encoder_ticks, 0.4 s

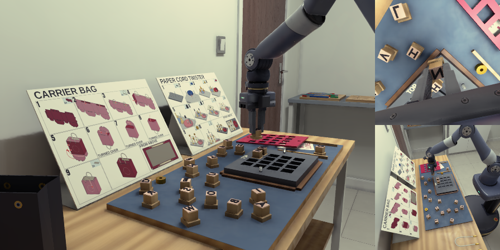R joints 24 49 72 0 59 7, 543 -216 102, 0 0 -100, -51 -86 0, 22. Torso joints 511. Base. Camera 155 784 337, 54 -82 -20, -84 -55 -1
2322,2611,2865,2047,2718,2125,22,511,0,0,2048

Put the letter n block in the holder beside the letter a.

2208,2524,3028,2050,2646,1953,0,511,0,0,2048
